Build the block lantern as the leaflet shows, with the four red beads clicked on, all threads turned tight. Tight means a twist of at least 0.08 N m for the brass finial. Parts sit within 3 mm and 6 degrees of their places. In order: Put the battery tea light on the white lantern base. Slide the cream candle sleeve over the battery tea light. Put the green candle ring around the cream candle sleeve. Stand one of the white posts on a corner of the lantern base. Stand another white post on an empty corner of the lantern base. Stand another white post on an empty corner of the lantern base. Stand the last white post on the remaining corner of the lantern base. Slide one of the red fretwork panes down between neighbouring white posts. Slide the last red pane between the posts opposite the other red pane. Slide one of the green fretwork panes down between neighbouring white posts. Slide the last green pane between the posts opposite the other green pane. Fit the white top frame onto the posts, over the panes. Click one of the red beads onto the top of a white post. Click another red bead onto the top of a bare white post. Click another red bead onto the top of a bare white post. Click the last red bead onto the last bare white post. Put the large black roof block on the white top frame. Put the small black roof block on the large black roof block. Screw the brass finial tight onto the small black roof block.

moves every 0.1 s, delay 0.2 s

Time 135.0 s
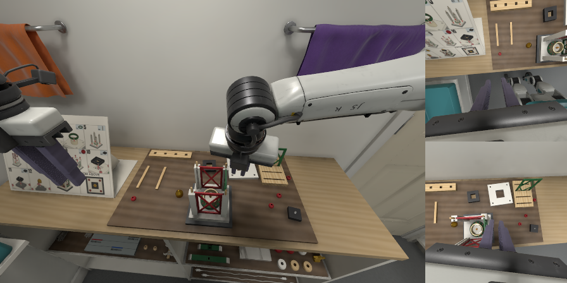C540 R521588319512594533593500464014e586511284 L419574299500600500600500498031e365531252 E504540

R542508545500542499500
R540508545501541499500
R536507541501537499500
R531506538501533499500
R525506531501527499500
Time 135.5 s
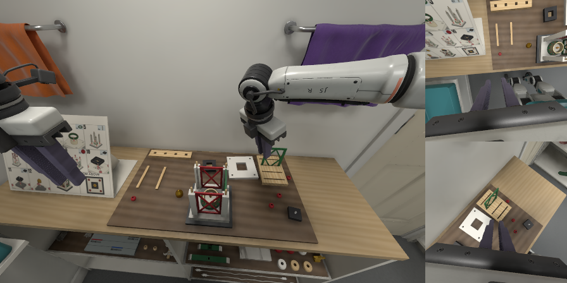C540 R546592341533593513538499408014e582516287 L418573299500600500600500498031e365530252 E504540

R519505524501521499500
R511503515501513499500
hold
hold
R500500501
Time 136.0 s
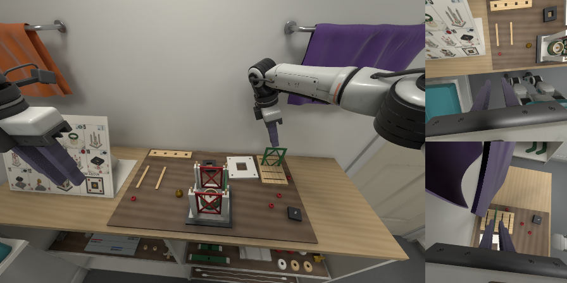C540 R559594355537593496491499400014e570525292 L419573299500600500600500498031e365530252 E504540

hold
hold
R502506500
R505514499
R508521499500499500500
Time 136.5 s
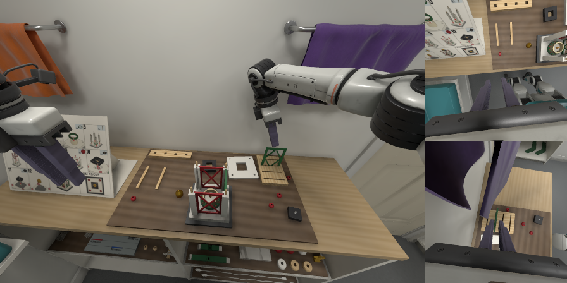C540 R559595356537593497492500400014e569525292 L419573299500600500600500498031e365530252 E504540

R510525500
R511527500
R511527499
R510524499
R508519499
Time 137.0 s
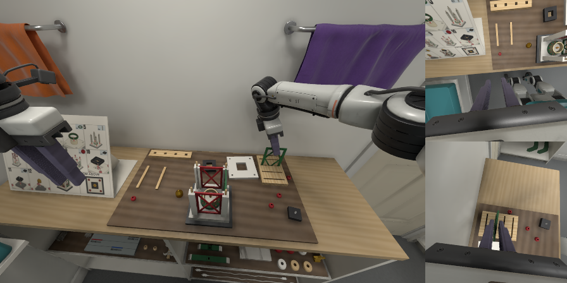C540 R564607355537593497492500400014e573530292 L419573299500600500600500498031e365530252 E504540

R504512500
hold
hold
R500499500500500500486
R500500500
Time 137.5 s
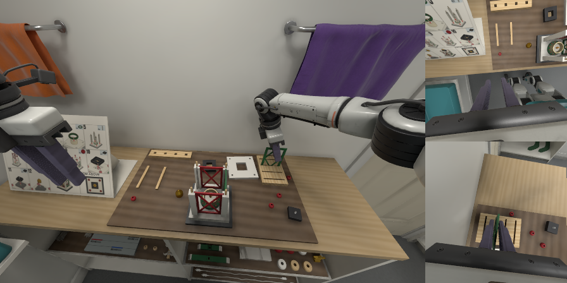C540 R567614355537593497492500400014e575535292 L418573299500600500600500498031e365530252 E504540

hold
hold
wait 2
R500488500
R498476499500499500500
R489470497500494500500
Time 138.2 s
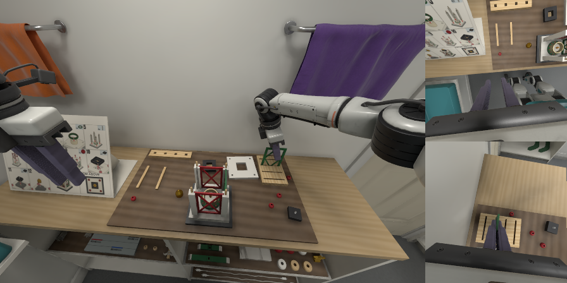C540 R567614355537593497492500400003e575535292 L419573299500600500600500498031e365530252 E504540

R478469494500488500500
R464468491500481500500
R453467488500475500500e494472496
R448467486499472499500
R447467486499471500500
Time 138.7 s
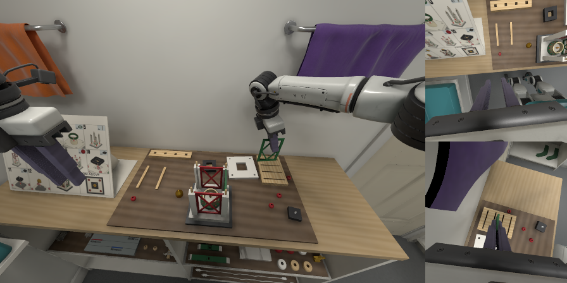C540 R557599353537593505511501401003e577524290 L418573299500600500600500498031e365530252 E504540

R447467487499472500500
R447467486499472500500
R446468485500471500500
R446469484500471501500
R447474479499471501500
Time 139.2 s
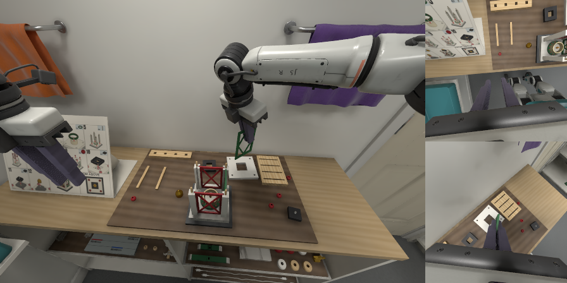C540 R528580345530592523561499421003e569512288 L418574299500600500600500498031e365530252 E504540

R447480472499471500500
R450488464500471500500
R454495460500472500500
R464503465500477501500
R474509473499483501500
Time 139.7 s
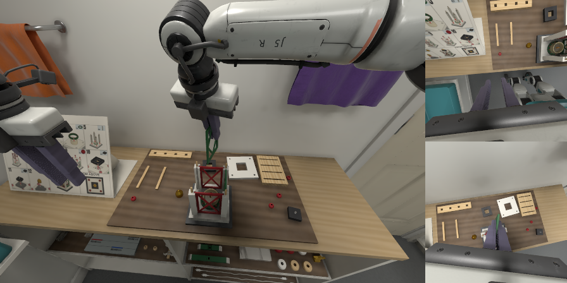C540 R499568332514593535594499466003e561504286 L419574299500600500600500498031e365530252 E504540

R485517485499491500500
R495520495499497500500e497505502
R499514500
hold
hold
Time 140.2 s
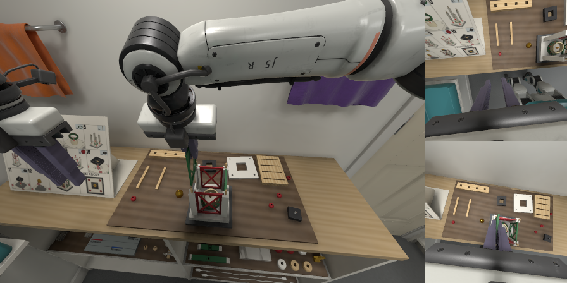C540 R486574319503593537600499492003e558505286 L419573299500600500600500498031e365530252 E504540

hold
R501503500
R501506500
R501507500
R501507500
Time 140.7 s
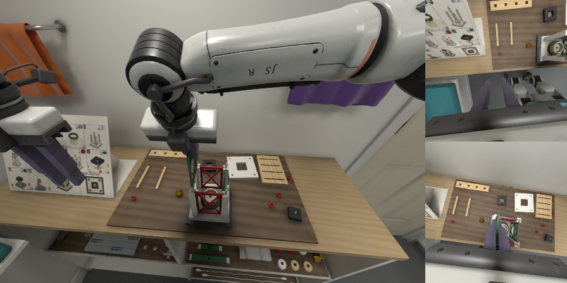C540 R486576320503593537600500492003e558506287 L419573299500600500600500498031e365530252 E504540

R500504500
hold
hold
R500500500
R500498500
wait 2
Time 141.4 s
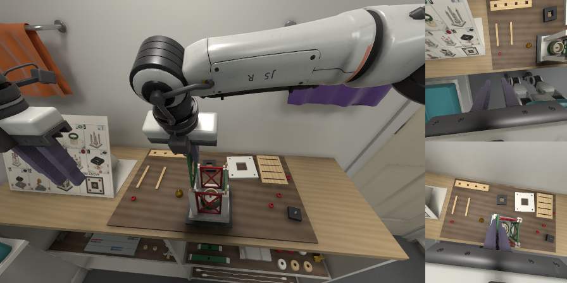C540 R486577320503593537600500492003e559507287 L419573299500600500600500498031e365530252 E504540

R500502500
R500505500
hold
hold
hold
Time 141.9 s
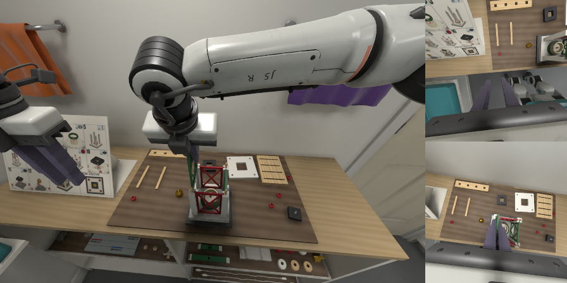C540 R486577320503593537600500492003e559507287 L418573299500600500600500498031e365530252 E504540

R500500500
R500498500
hold
hold
R500502500
R500505500
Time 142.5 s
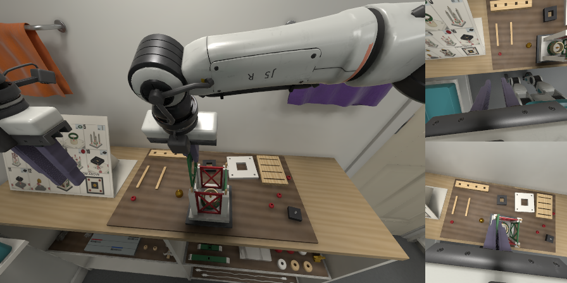C540 R486576320503593537600500492003e559506287 L418573299500600500600500498031e365530252 E504540

hold
hold
hold
R500511500
R500523500
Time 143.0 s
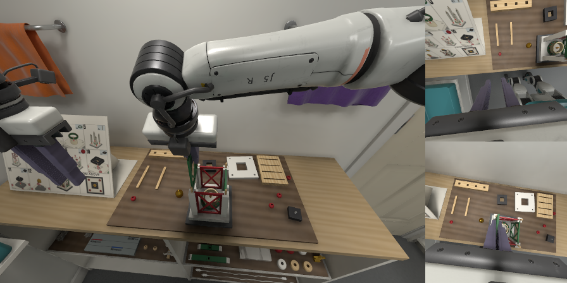C540 R486578320503593537600500492003e558507287 L419573299500600500600500498031e365530252 E504540

R499530500
R500531500
R500532500
R500532500
R500531500
